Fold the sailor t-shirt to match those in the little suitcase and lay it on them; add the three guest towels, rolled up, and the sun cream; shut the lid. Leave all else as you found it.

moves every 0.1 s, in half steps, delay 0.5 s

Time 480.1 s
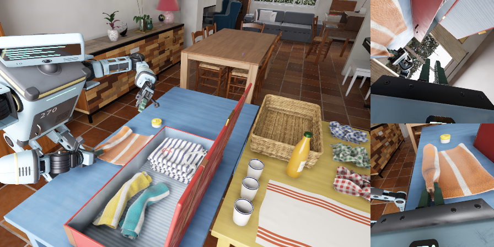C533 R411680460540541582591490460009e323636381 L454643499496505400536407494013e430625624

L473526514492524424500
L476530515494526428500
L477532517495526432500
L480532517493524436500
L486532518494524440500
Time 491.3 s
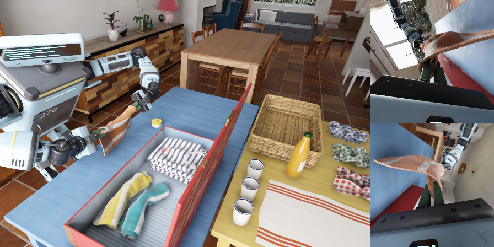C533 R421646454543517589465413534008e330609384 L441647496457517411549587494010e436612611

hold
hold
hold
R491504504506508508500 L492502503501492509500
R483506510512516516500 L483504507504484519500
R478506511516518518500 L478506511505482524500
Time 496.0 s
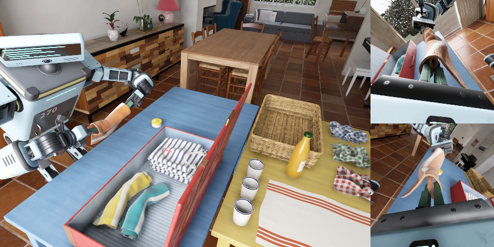C533 R411649460542528586574434485008e319652384 L431650500459528413443566548009e429648619

R509504496514512532500 L509504496518490531500e508486497
R509504496514512532500e505488496 L509504496518488531500
R508502494515510531500e505486496 L509502496517488530500
R508502494515510531500 L509502496517488530500
R509504496514512532500 L509504496515490531500
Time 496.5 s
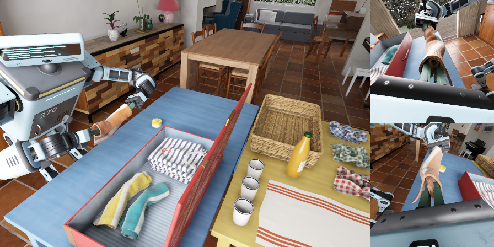C533 R413650458541529586587458473008e321650384 L433651499458529414425543551009e430647618

R509504496514512532500 L509504496515490531500
R508504497514512532500 L508504497518488531500
R508504497514510532500 L509502496518488531500
R509502496514510532500 L509502496517488530500
R509502496514512532500 L509504496517488530500
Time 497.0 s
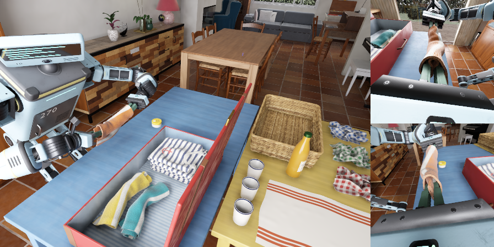C533 R416651457541530586591492459008e323647383 L436651498459530414412509546009e432644616

R509504496514512532500 L509504496517488530500
R509504496514512532500 L506504495517490530500
R509504496514512532500 L508504494517488530500
R508504494514512532500e505480496 L509502496517488530500
R508502494512512531500e505478496 L509502496517488530500
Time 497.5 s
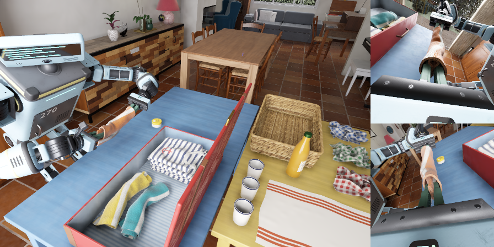C533 R418652456541531586585520452008e324645383 L438652497459531414409480537009e433643615

R508502494512512531500e503484498 L509502496517488530500
R509504496514512532500e507490500 L509504496516488533500
R509504496514512532500e507490500 L509504496516488533500
R508504497514512532500e504490499 L509504496517488530500
R508502497514512532500e507486500 L508502497517488530500
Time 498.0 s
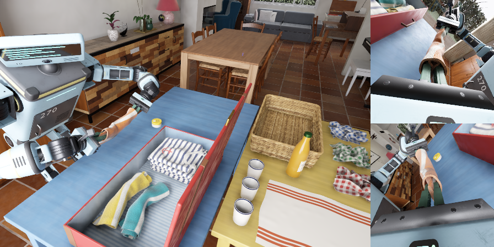C533 R421653455541533585567553447008e326641383 L441653496459533415417448520009e435641613

R509504496514512532500e508464497 L508504497517488530500e505484494
R509504496513512528500e509444496 L509502496516488528500e506468495
R506502495509510519500e503458498 L505502496510492517500e506474495
Re499484498
hold
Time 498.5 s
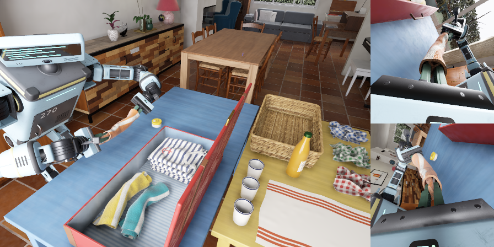C533 R423653454541534585545573449008e328639383 L443654495459533415432427505009e436639612

L501500502501500502500
hold
hold
hold
hold
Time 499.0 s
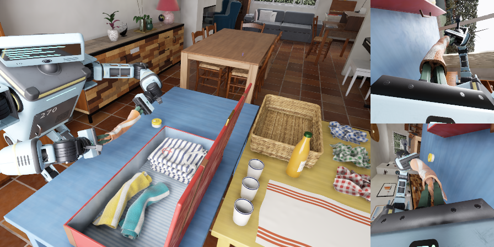C533 R425654453541534584526585453008e330630382 L445655494459534415446416492009e437634611

hold
hold
hold
hold
hold
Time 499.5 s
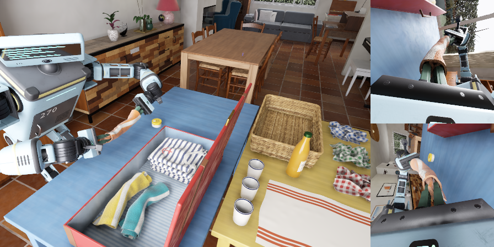C533 R425654453541534584526584453008e330630382 L445655494459534416446416492009e437634611

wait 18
R502504499498500501500 L503504498
R516526491494500505500 L516524491509498499500
R533548484486500508500 L530548483515498497500
R535560484483500510500e542492514 L534560482520498493500
R528558487481502511500e539478513 L527562486521500492500
R509552496481502511500e523464508 L509550496521498492500
R490544503481502511500e514452505 L491544504520496493500
R469532512486502508500e497450500 L473532517515498494500
R454520519490502507500e485446496 L454522526512498496500
R445516523493502508500e482450496 L447516529509498499500
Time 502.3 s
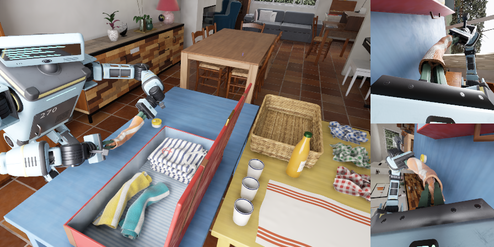C533 R430663451539543581523581446008e336630384 L450664491460543419444419484009e439634605

R446514524495502506500 L448514528507498500500
R455516520494502505500 L458516523507498500500
R465518516 L466518518506500498500
R474518512495500504500 L475520513506500498500
R482518506495500504500 L483516510506500498500
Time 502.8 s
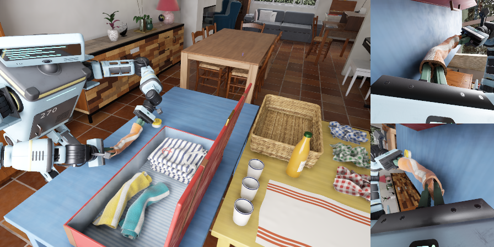C533 R424674453536557574515575435008e337617385 L444674494464557426440425472009e440620605

R490510503 L490508507
hold
L501502502
hold
hold
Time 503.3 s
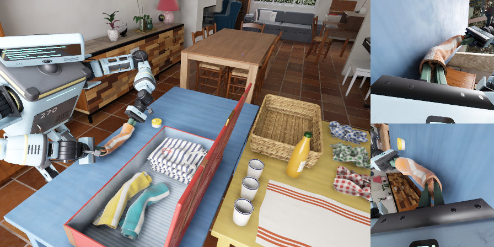C533 R415678458535560572513573433008e335612385 L434679499465560428440427468009e438615607

R500502497497500500511
hold
hold
R500498500
hold
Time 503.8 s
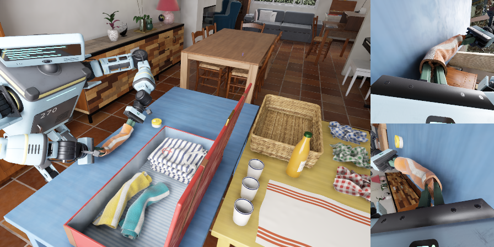C533 R413679459534561572512573432008e335612385 L433680499465561429439427468009e438614607

hold
hold
hold
hold
R499498498501500502494
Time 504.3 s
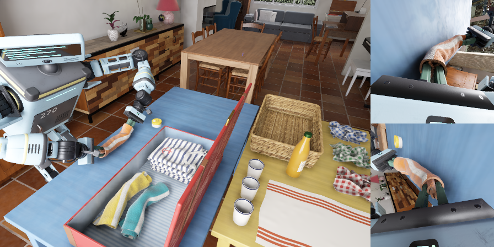C533 R413679458534561571513572432019e335611385 L433680499465561429439427468009e438614607

R496496495
R493492490
R491488484502500499500
R490484475
R486480471e471486494
R484472465e462480493
R482464461e457486492
R481458457
